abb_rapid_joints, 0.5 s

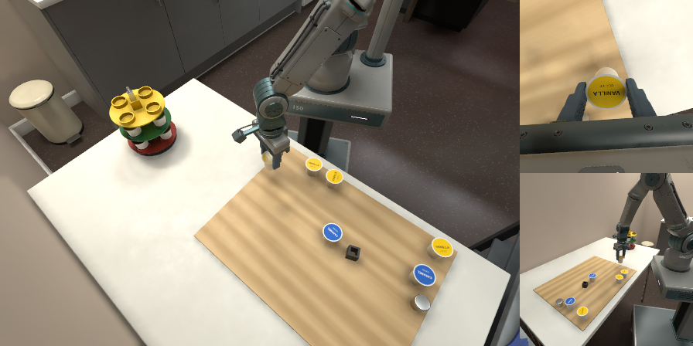R joints -28 34 -53 134 51 35 -22, 401 -105 91, 0 0 -100, -68 -73 0, 49. Torso joints 484. Base. Camera 862 5 743, -52 -16 -84, -26 97 -3
MoveAbsJ [-27.9,34.2,-52.8,133.7,51.1,35.2,-22.0], vmax, fine, tool0;
g_MoveTo 49.2;
Set_torso [484.3];
Set_base [0.0,0.0,0.0];

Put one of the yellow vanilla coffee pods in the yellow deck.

MoveAbsJ [-14.5,35.6,-58.0,121.0,42.6,47.0,-27.7], vmax, fine, tool0;
g_MoveTo 47.4;
